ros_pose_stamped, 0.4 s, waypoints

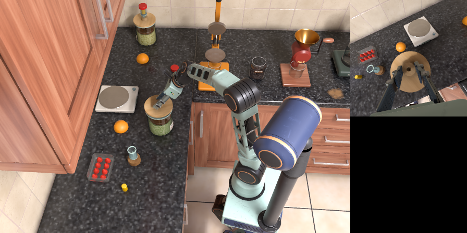R 495 -248 209, 54 2 -84, 3 -100 -1, 39. Base. Camera 66 735 1445, 21 -58 -78, -96 -29 -4
pose: {position: {x: 0.4946, y: -0.2480, z: 0.2090}, orientation: {x: -0.960, y: -0.013, z: -0.281, w: 0.009}}
gripper: {position: 0.0392}
base: {forward: 0.0000, left: 0.0000, turn_left: 0.000}

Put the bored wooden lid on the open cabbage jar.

pose: {position: {x: 0.4983, y: -0.2548, z: 0.1878}, orientation: {x: -0.959, y: -0.012, z: -0.283, w: 0.007}}
gripper: {position: 0.0006}
